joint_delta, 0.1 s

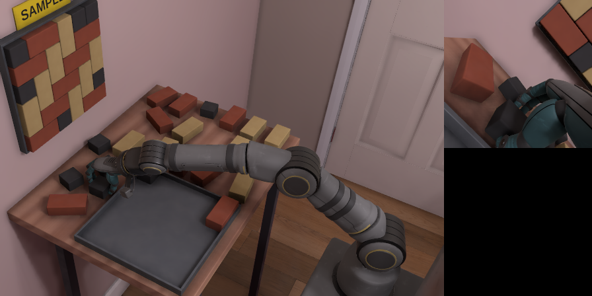R joints -17 47 2 56 -27 29 32, 706 186 24, 26 1 -97, 96 6 26, 41, tips 13 12 105, 18 66 105, 3 67 105. Torso joints 358. Base. Camera 56 836 940, 34 -67 -66, -86 -50 7

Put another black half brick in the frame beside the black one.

R502496503496502508495484t502525495i500484496m500491498
